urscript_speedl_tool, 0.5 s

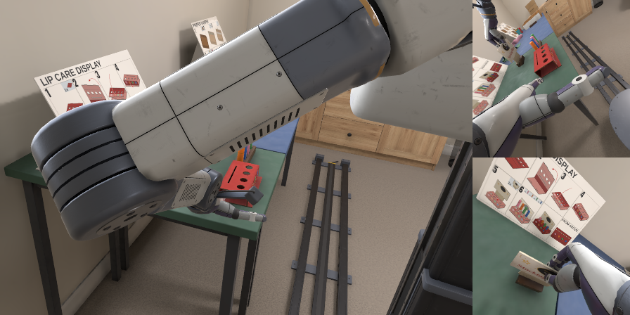R -63 431 1086, 0 100 0, -93 0 37, 0, tips 15 40 124, 23 52 126, 5 54 125, -9 40 62, -21 40 56. L -2 531 647, 4 100 0, -9 1 -100, 96, tips 123 -21 42, 27 -144 97, 4 -153 102, -18 -145 97, -39 -123 85. Base. Camera 1350, 5 46 89, 99 -10 0

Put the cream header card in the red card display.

speedl(in_tool([0.101, -0.106, -0.088, -0.02, -0.11, -0.02]), a=5) # right
rq_move(255) # right
set_thumb([0.000, 0.000, 0.000]) # right
set_index([0.000, 0.000, 0.000]) # right
set_middle([0.000, 0.000, 0.000]) # right
set_ring([0.000, 0.002, -0.009]) # right
set_little([-0.002, 0.001, -0.006]) # right
speedl(in_tool([0.000, 0.000, 0.000, 0.00, 0.00, 0.00]), a=5) # left
rq_move(0) # left
set_thumb([0.000, 0.000, 0.000]) # left
set_index([0.000, 0.000, 0.000]) # left
set_middle([0.000, 0.000, 0.000]) # left
set_ring([0.000, 0.000, 0.000]) # left
set_little([0.000, 0.000, 0.000]) # left
set_base([0.000, 0.000, 0.000])
